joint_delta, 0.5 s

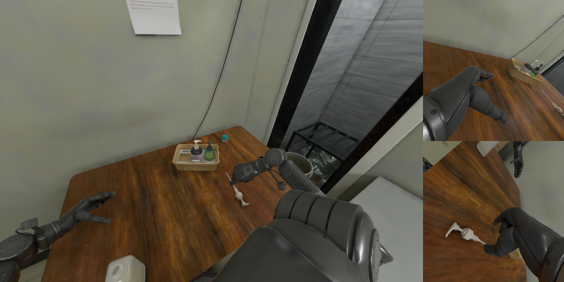R joints -31 37 41 118 81 -78 -78, 267 -426 102, 27 -12 -95, 46 89 2, 35, tips 15 13 124, 15 81 125, 6 43 75, -10 40 66, -22 40 60. L joints 40 26 -41 64 111 -52 -7, 532 54 116, -34 -84 -42, -93 37 0, 96, tips 15 12 123, 21 -103 125, 4 -106 125, -12 -107 122, -27 -103 103. Torso joints 322. Base. Head -42 38. Camera 65 -59 675, 57 -53 -63, -67 -74 1

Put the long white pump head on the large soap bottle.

R469473497504507489412501t500500500i500500500m500500500r500500501l500500500 L500501500502500500501500t500500500i500497499m500500500r500501500l500498499 B500500500
